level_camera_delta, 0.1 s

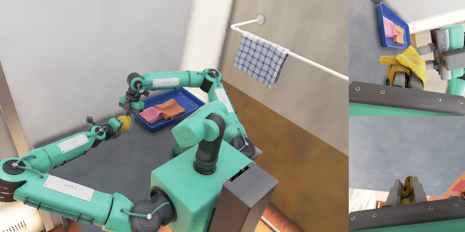R -148 855 1030, -15 95 -26, 88 1 -47, 25. L -164 839 1005, 45 31 84, 52 -85 4, 8. Base. Camera 1100, 5 61 79, 100 -9 0

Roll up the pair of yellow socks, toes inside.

R500500500500500500498 L500500500500500500499 B500500500
